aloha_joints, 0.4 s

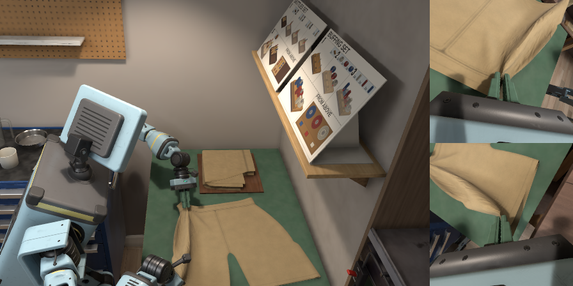R joints 128 81 -99 135 -92 58 23, 425 -265 107, 32 39 -86, 56 -82 -16, 2. L joints 117 55 -99 106 116 -48 -28, 505 152 62, 5 -66 -75, -92 -33 23, 8. Torso joints 376. Base. Camera 365 -1084 1241, 17 81 -56, 98 -18 4
[2.044, 0.962, -1.733, 1.855, 2.029, -0.831, -0.492, 0.07, 2.236, 1.408, -1.734, 2.349, -1.598, 1.016, 0.394, 0.02, 0.376, 0.000, 0.000, 0.000]

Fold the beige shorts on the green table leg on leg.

[2.091, 0.945, -1.728, 1.818, 2.073, -0.870, -0.270, 0.05, 2.308, 1.290, -1.642, 2.215, -1.488, 1.143, 0.635, 0.00, 0.376, 0.000, 0.000, 0.000]
